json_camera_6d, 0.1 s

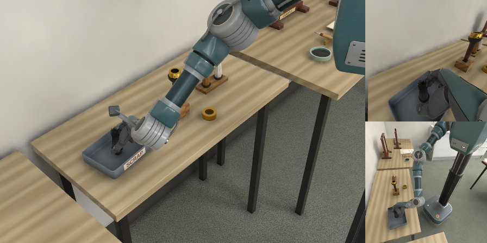R -186 58 1242, -59 56 59, 14 -64 75, 54, tips 15 12 124, 23 81 125, 7 81 125, -10 40 65, -22 40 59. Base. Camera 892, -3 -76 -65
{"arm": {"position": [-0.186, 0.058, 1.242], "rotation": [-0.795, -0.528, -0.298, 0.145, -0.642, 0.753], "gripper": 0.054, "thumb": [0.015, 0.012, 0.124], "index": [0.023, 0.081, 0.125], "middle": [0.007, 0.081, 0.125], "ring": [-0.010, 0.040, 0.065], "little": [-0.022, 0.040, 0.059]}, "base": [0.000, 0.000, 0.000]}

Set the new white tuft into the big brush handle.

{"arm": {"position": [-0.174, 0.051, 1.233], "rotation": [-0.795, -0.528, -0.298, 0.145, -0.642, 0.753], "gripper": 0.054, "thumb": [0.015, 0.012, 0.124], "index": [0.023, 0.081, 0.125], "middle": [0.007, 0.081, 0.125], "ring": [-0.010, 0.040, 0.066], "little": [-0.021, 0.039, 0.060]}, "base": [0.000, 0.000, 0.000]}
